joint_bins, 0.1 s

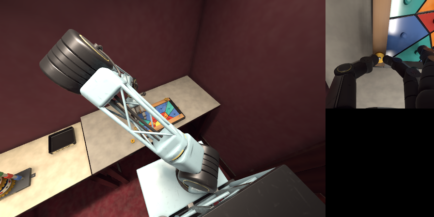R joints -46 45 -43 115 49 40 145, 637 128 922, 0 0 -100, -99 -12 0, 8, tips 0 -14 172, 30 96 176, 0 17 176, -30 94 176. Torso joints 561. Base. Head -24 52. Camera 8 173 1706, 57 -25 -79, -40 -92 0

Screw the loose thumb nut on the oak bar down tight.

128 128 128 128 128 128 128 0 128 128 128 128 128 128 128 128 128 128 128 128 128 128 128 128 128 128
